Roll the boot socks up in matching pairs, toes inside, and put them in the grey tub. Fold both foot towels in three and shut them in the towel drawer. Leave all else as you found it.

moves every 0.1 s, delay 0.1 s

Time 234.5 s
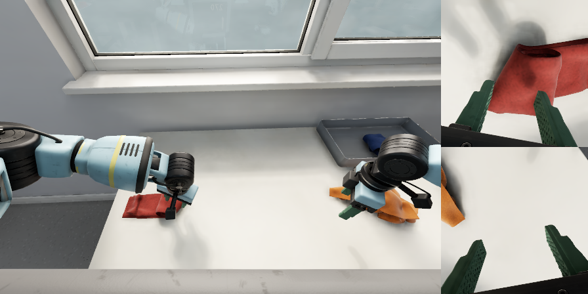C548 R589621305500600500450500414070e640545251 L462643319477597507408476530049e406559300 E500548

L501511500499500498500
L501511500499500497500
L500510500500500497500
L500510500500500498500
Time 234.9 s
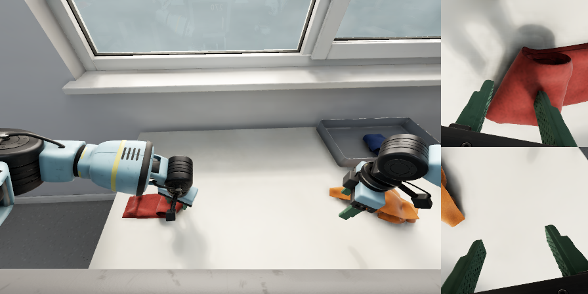C548 R589621305500600500450500414070e640545251 L462648319480598507407479530049e405562299 E500548

L500511499499500498500
L500510500499500498495
L499506501
L498504501500500501493
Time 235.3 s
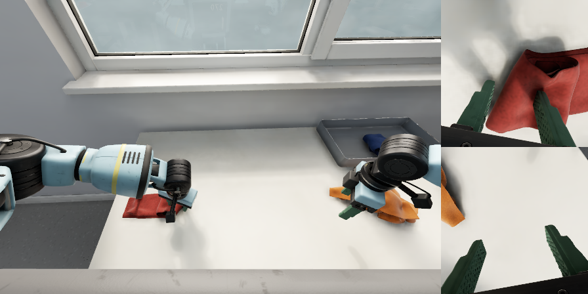C548 R589621305500600500450500414070e640545251 L462651319482598506407481530044e405564299 E500548

L498503500501501502500
L498503500501501502494
L497503501
L498503500500500501495
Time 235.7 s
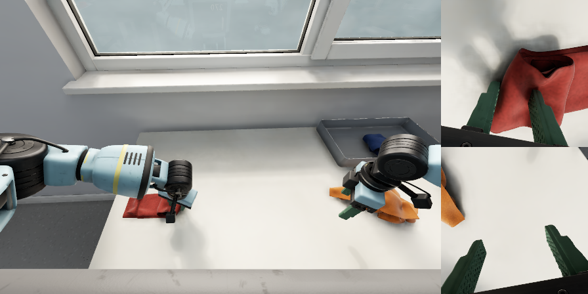C548 R589621305500600500450500414070e640545251 L461651319479597507408478531035e405563299 E500548

L497503501501500502500
L497503501501500503495e505498503
L497503500501500503500
L498503500501500503495
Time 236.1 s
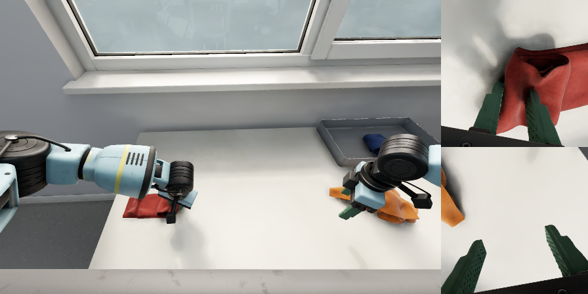C548 R589621305500600500450500414070e640545251 L460651320475596509408474530027e407563300 E500548

L497503501501500504500
L497503501501500505495
L496503501501500506500
L497503500502500506490
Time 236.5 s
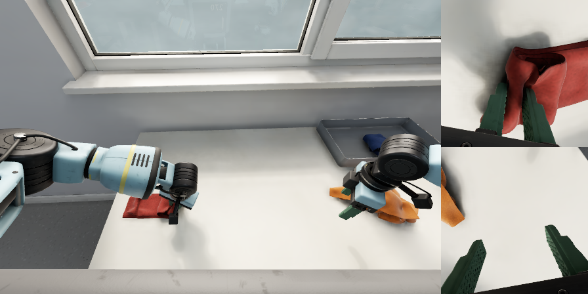C548 R589621305500600500450500414070e640545251 L459651320469594511410467530019e410562301 E500548

L497502500501500504500
L498503500500500501494
L498503500500500500494
hold
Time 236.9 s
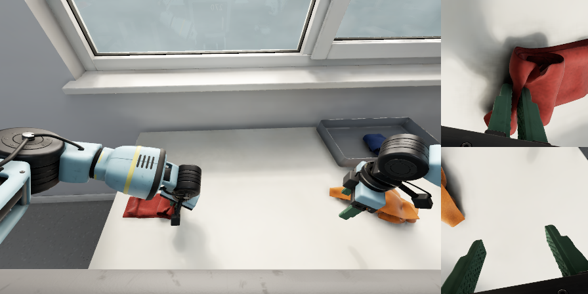C548 R589621305500600500450500414070e640545251 L459651320464593512412462529009e412563302 E500548

hold
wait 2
L497498499499499498500
L496494500498499496500
L495491501498499496500
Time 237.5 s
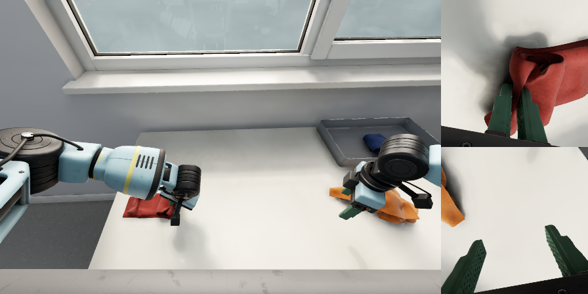C548 R589621305500600500450500414070e640545251 L458650320466593512411464528008e409562301 E500548

L496489501498498496500
L496488501499498496500
L496489500499498495500
L495490500498497491500
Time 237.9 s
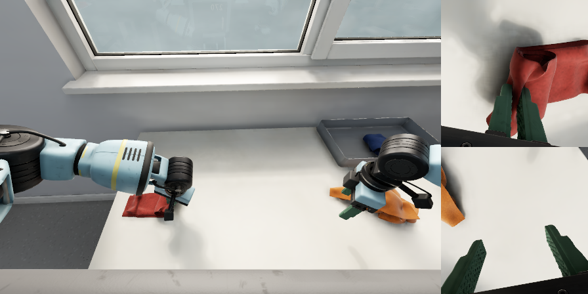C548 R589621305500600500450500414070e640545251 L457645320472595509408470527008e404559299 E500548

L493492500497495488500
L492493500497494487500
L493493499497494486500
L493492500497494486500
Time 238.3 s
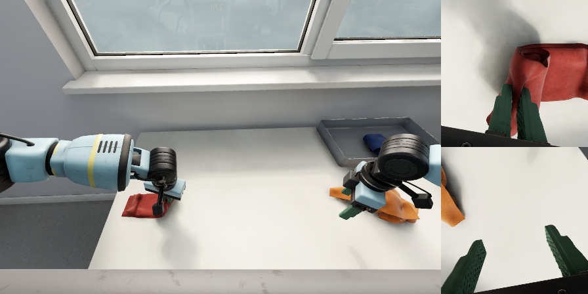C548 R589621305500600500450500414070e641545251 L454642320486599504404485522008e395557295 E500548

L492492500497494486500
L493492500498495486500
L493493500498495486500e477496481
L492495499498494486500
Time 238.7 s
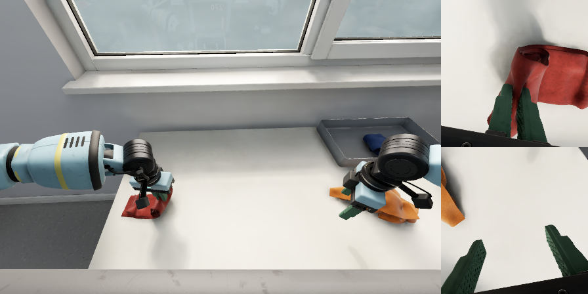C548 R589621305500600500450500414070e640545251 L451638320509600500401509513008e381556285 E500548

L491498499499493486500
L491500498500493486500
L492499499500493486500
L492499499500493486500
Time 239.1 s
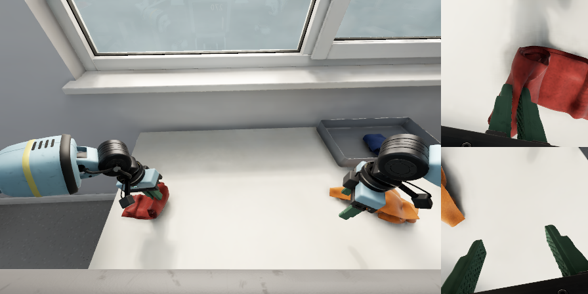C548 R589621305500600500450500414070e640545251 L447637320527596500404527505008e374557278 E500548

L491499500500493486500
L491499500500493486500
L491499499500493486500
L490502499501493487500
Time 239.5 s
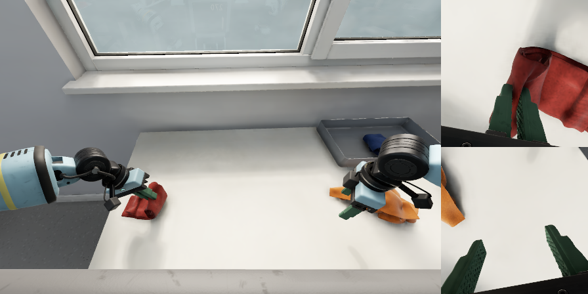C548 R589621305500600500450500414070e640545251 L443636320548587504413549494008e365559266 E500548

L489504499502492489500
L489506499502492489500
L489505499502492489500
L488505499502492489500
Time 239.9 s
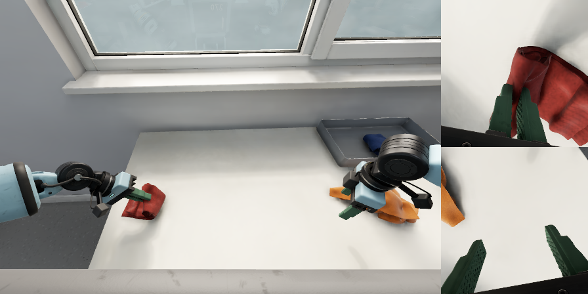C548 R589621305500600500450500414070e640545251 L438638320562578512424563486008e361561258 E500548

L489505499502493490500
L490507499502494493500
L491507499501496495500
L491506500501497496500
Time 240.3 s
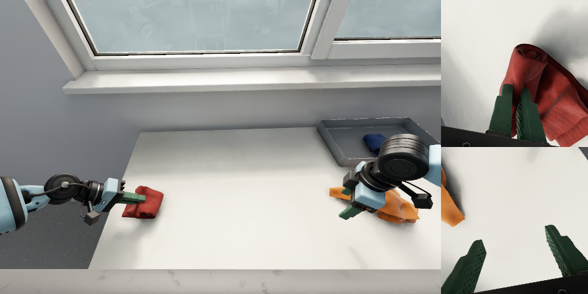C548 R589621305500600500450500414070e640545251 L434640319569569520433572481008e360562253 E500548

L492507499501497497500
L492507499501497497500
L492507499501497497500
L495504500
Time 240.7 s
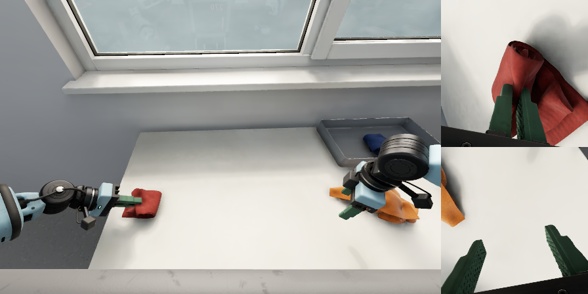C548 R589621305500600500450500414070e640545251 L430643319572565525438576479007e359564250 E500548

hold
hold
hold
L503503500500501500500
L504506500500503500505
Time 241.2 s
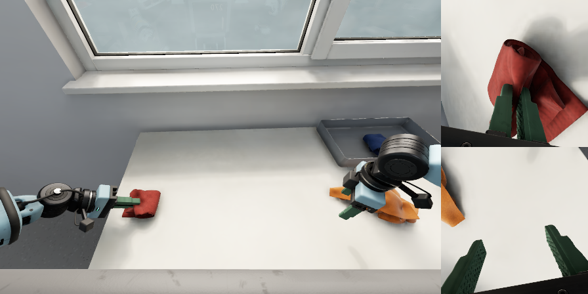C548 R589621305500600500450500414070e640545251 L429644319572564526439577479007e359565250 E500548

L504504500
L502500500500501500505
L502498500
L502498500500500500505
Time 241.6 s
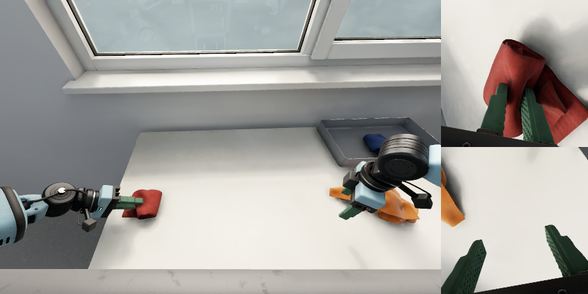C548 R589621305500600500450500414070e640545251 L430645319573564524439577481018e360566251 E500548

L502498501
L501498501500500500505
L502497500
L501497500
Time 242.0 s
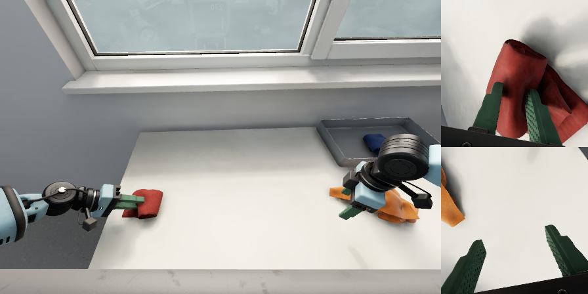C548 R589621305500600500450500414070e640545251 L431644319573564524439577481028e360565251 E500548

L497498499
L493499498
L491499497
L491498497
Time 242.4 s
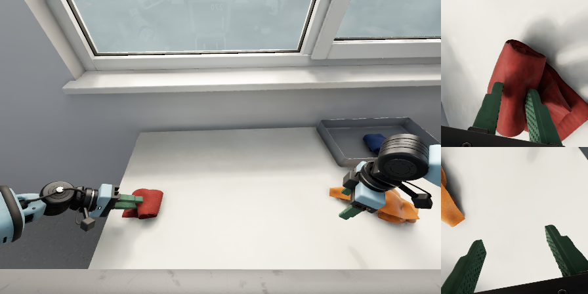C548 R589621305500600500450500414070e640545251 L430643319573564524439576481028e359564249 E500548

L492498497
L492498497499500501505
L494495498498500504500
L496492499498500507504
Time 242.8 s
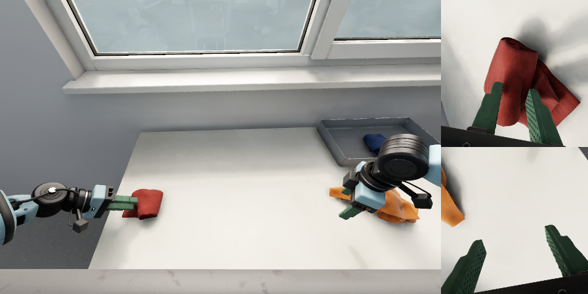C548 R589621305500600500450500414070e640545251 L426642317572566523438575480033e358562248 E500548

L497490499497500508500
L497490499497500509505
L497490499497500509500
L497490499497500508500
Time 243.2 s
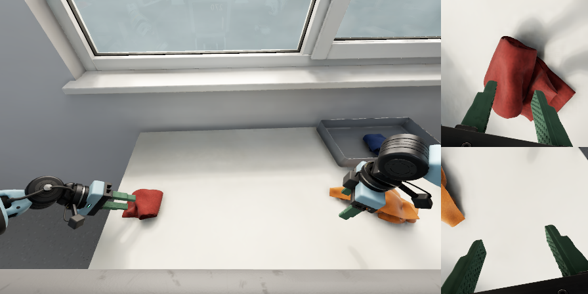C548 R589621305500600500450500414070e640545251 L425638317563575521429566477042e357558248 E500548

L498494500498500505500
hold
hold
L500500500
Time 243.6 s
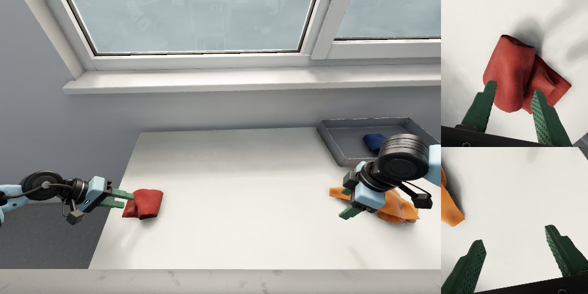C548 R589621305500600500450500414070e640545251 L424636317558579519425561476042e357557248 E500548

L501500500500500501503
L504498500499502505500e502496508
L508496501498504509500
L510495502497505511500
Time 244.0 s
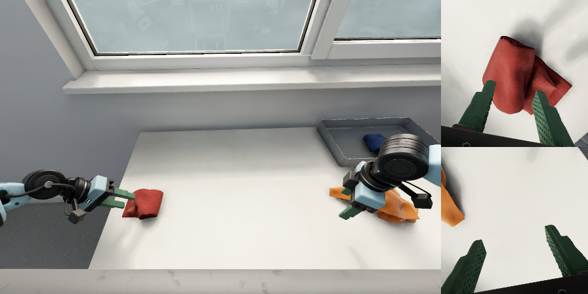C548 R589621305500600500450500414070e641545251 L425635317555582517422557477045e357556249 E500548

L510495501497505512503
L509495501497505512500
L509495501497505512500
L509495502498505512500
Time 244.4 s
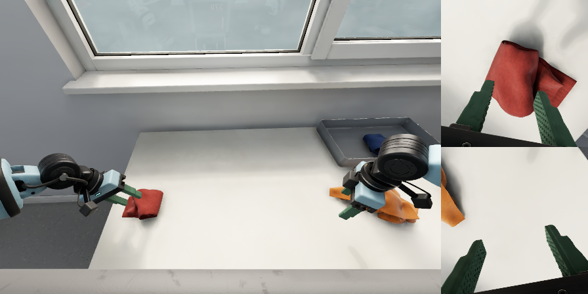C548 R589621305500600500450500414070e640545251 L430633318539592509410540481048e361555259 E500548

L509494502498504512504
L509494501497504511500
L509495502497505511500
L508500502498504512500
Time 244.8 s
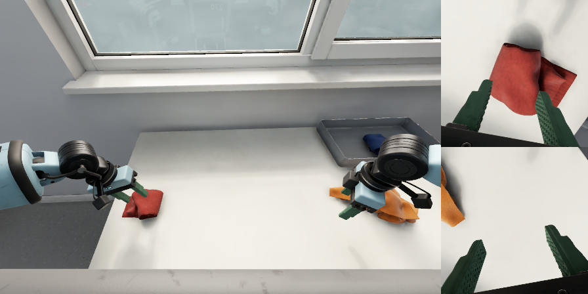C548 R589621305500600500450500414070e640545251 L433631318525597504404525486052e364555265 E500548

L508505502499503513500
L508507501499503513500
L508507501499504512500
L508507501499504512500e520500524
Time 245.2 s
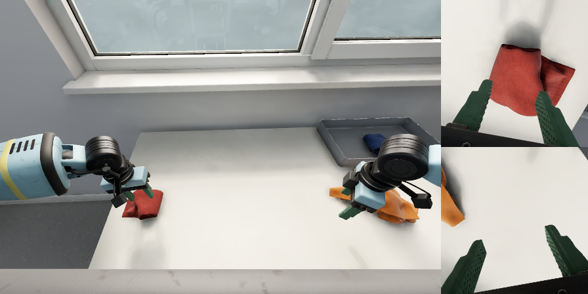C548 R589621305500600500450500414070e640545251 L437633319504600501400504491052e373556277 E500548

L507507502499503513500
L507507502499503513500
L508507502499503512500
L508506502499503512500
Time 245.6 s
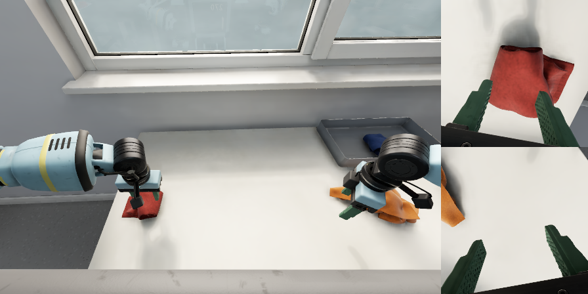C548 R589621305500600500450500414070e640545251 L441636319485599500401485496052e383557287 E500548

L507507501499503512500
L505509501
L502512500
L500513500
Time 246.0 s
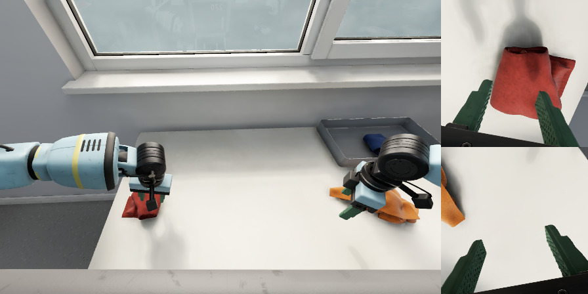C548 R589621305500600500450500414070e640545251 L443640320475597500403475498052e390559292 E500548

L500513499
L500513500
L501513500500500499500
L501512500
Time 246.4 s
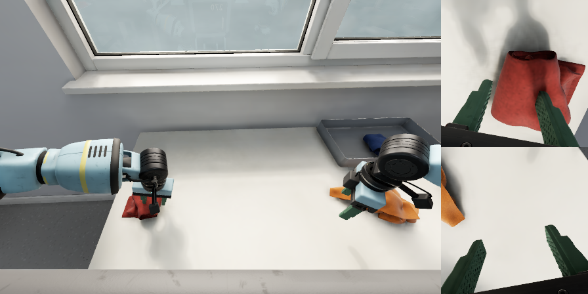C548 R589621305500600500450500414070e640545251 L443646320475597500403475498052e391562292 E500548

L500511500500501499500
L500510500
L500510500500500499496
L499507500500500500500
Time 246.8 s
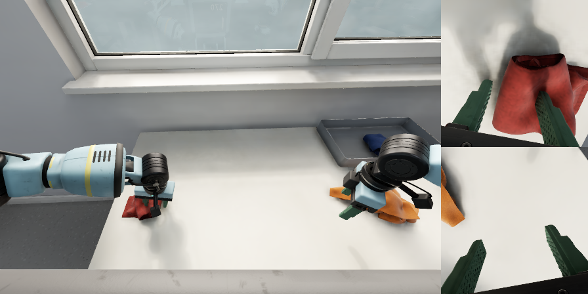C548 R589621305500600500450500414070e640545251 L443650320476597500403476499048e392565292 E500548

L497503500500500501495
L497502500500500502500
L497503500500500503494
L497503500500500503500
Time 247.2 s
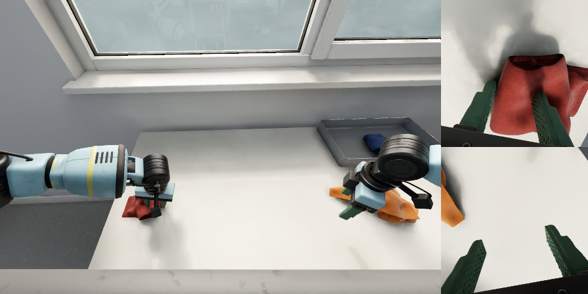C548 R589621305500600500450500414070e640545251 L442650320473596500404473499039e393565292 E500548

L497502500500500503494
L497502500500500503500
L497503500500500503495e506498504
L497503500500500504500
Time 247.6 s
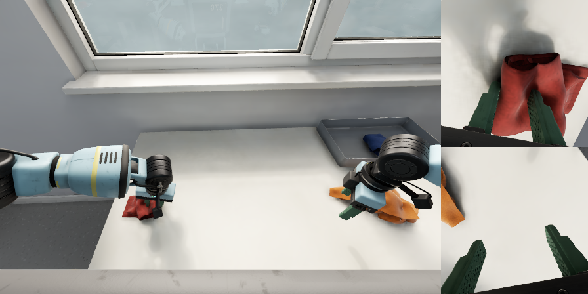C548 R589621305500600500450500414070e640545251 L441650320467595500405467499030e395564294 E500548

L497502499500500505494
L496502499499500506500
L496503500499500507494
L496502500500500509500
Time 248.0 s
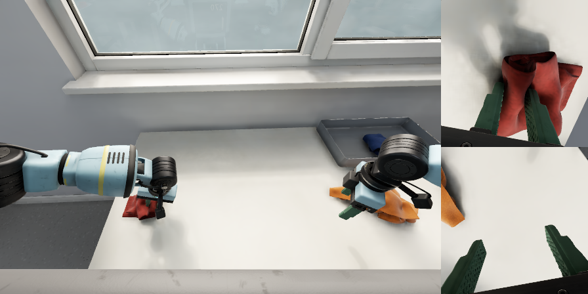C548 R589621305500600500450500414070e640545251 L440650320459591500409459499022e398565296 E500548

L496502500500500509490
L497503500500500505490
hold
L498503499500500500494
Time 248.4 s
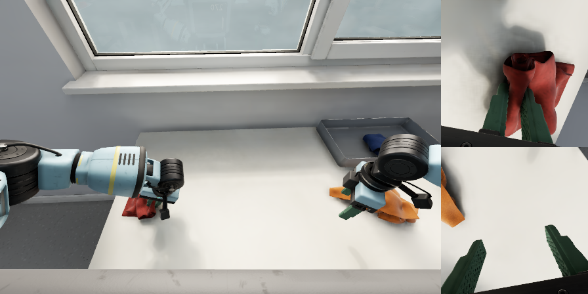C548 R589621305500600500450500414070e640545251 L439650320452587500413452499015e402565297 E500548

L498503499500500500492
L498503500499500500493
L498503500499499500494
L498503500500499500494
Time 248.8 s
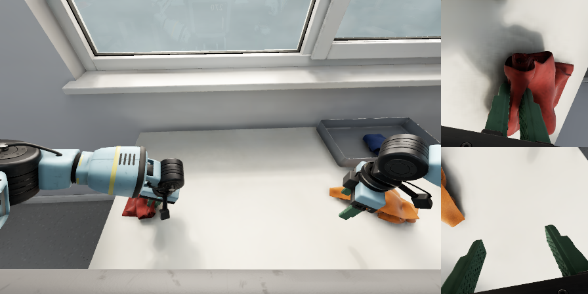C548 R589621305500600500450500414070e640545251 L439650320451587500413451499012e402565297 E500548

L499503499500500500494
hold
hold
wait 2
L496499500500500495500
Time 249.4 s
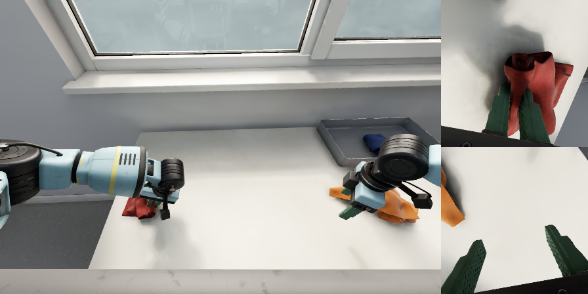C548 R589621305500600500450500414070e640545251 L439650320451587500413451499012e402565297 E500548

L494494500500500491500
L493491500500500489500
L494490499500500489500
L495489499500500490500
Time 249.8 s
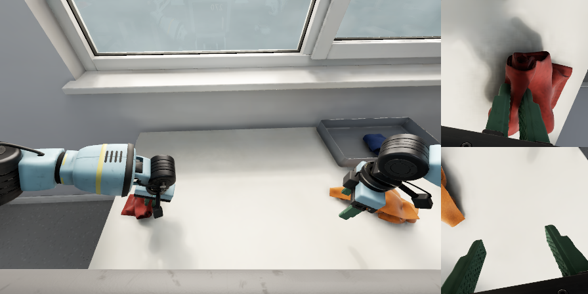C548 R589621305500600500450500414070e640545251 L437647320460592500408460499011e395563294 E500548

L495489500500499490500
L494490500500499486500
L492492499500500483500
L491492499500500482500
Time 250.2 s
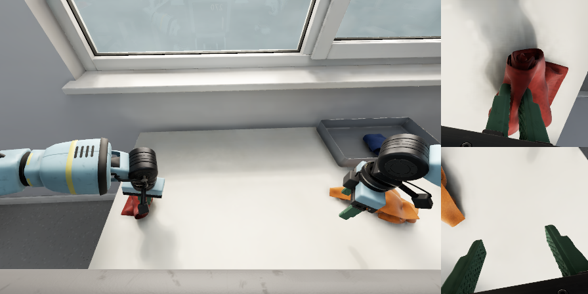C548 R589621305500600500450500414070e640545251 L435643320477597500403477499011e384559288 E500548

L492492499500500481500
L492492500500500481500
L492492499500500481500
L492495499500500481500
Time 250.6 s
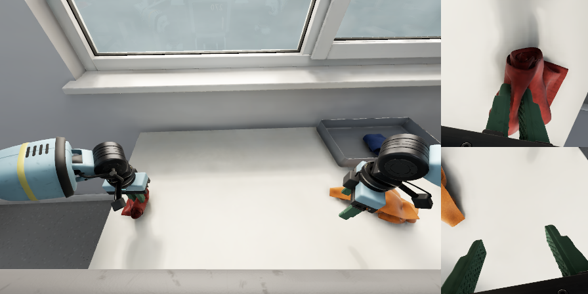C548 R589621305500600500450500414070e640545251 L431639320507600500400507499011e369557273 E500548

L491498499501500481500
L491500500501499481500
L491499500500499481500
L491499499500500481500
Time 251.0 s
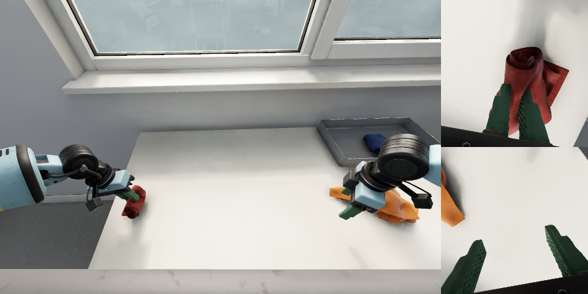C548 R589621305500600500450500414070e640545251 L427638319535594501406535499011e363557262 E500548

L491499499501500482500
L491501500501500485500
L491503500500500487500
L492504500500500488500
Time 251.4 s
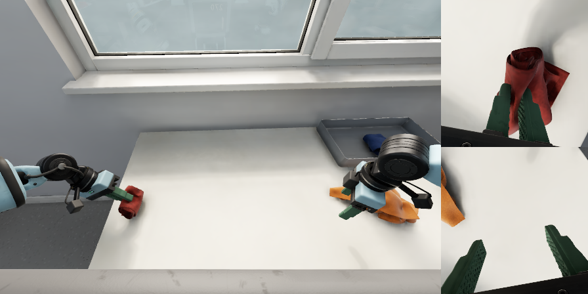C548 R589621305500600500450500414070e640545251 L423637319557582501418557499011e361559256 E500548

L492505500501500489500
L492505499501500489500
L492504499500500489500
L491506499500500492500e502505502
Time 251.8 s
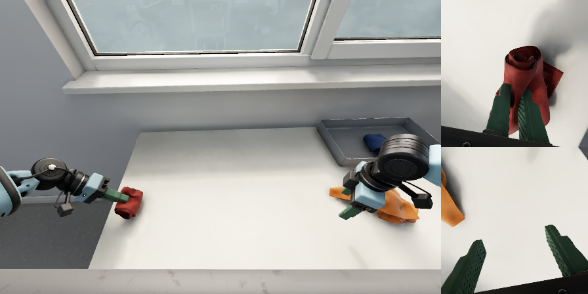C548 R589621305500600500450500414070e640545251 L420639319568573502427568500011e360561255 E500548

L490508499500500494500
L490509499500500495500
L491509499500500496500
L494505500
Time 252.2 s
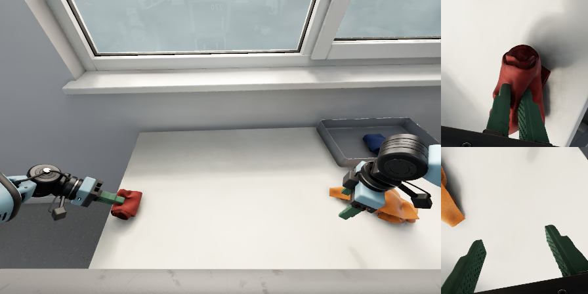C548 R589621305500600500450500414070e640545251 L415643319575566501434575499011e361564255 E500548

hold
hold
hold
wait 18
L499502500499500501500
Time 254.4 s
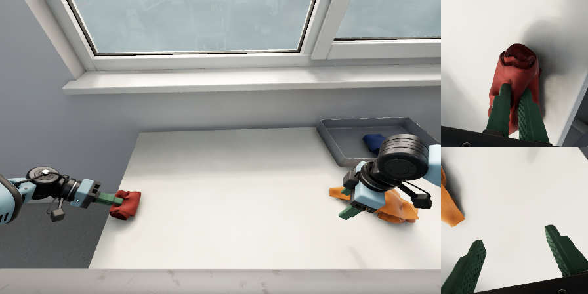C548 R589621305500600500450500414070e640545251 L414644319576565501435576500011e362565255 E500548

L497504500499500503510
L498503500500500503504
L500500500500500501507
L502498499
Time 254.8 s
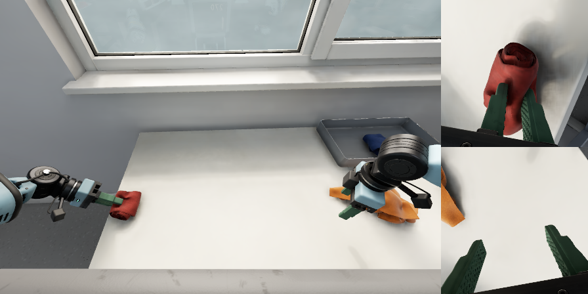C548 R589621305500600500450500414070e640545251 L413645319574567501433574499020e362565256 E500548

L502498500500500500505
L502498500
L502498500500500500505
L502498500
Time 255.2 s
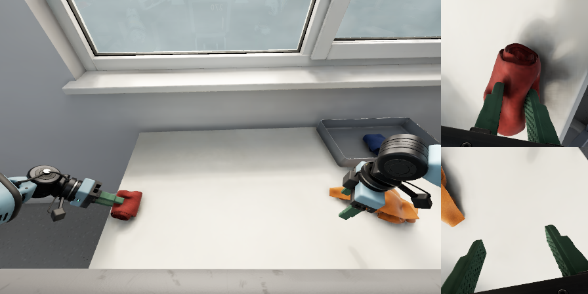C548 R589621305500600500450500414070e640545251 L414644319574567501433574499030e361564255 E500548

L501498500
L498498500
L495498500
L493499500
